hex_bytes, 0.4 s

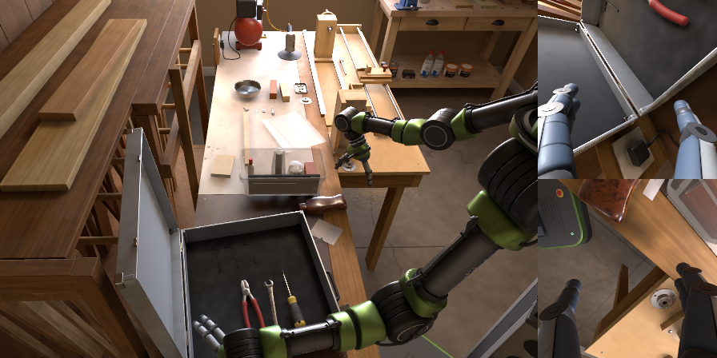R 349 1022 1098, 0 100 0, -73 0 69, 126, tips 0 -75 146, 12 74 147, -12 74 147. L -124 962 394, -51 64 57, 44 77 -47, 126, tips 0 75 145, 12 -74 147, -12 -74 147. Camera 1108, 1 69 72, 100 -1 0

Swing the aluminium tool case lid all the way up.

80080080080080080000080080080080080080080080080086B8068F9800800800000800800800800800800800800800
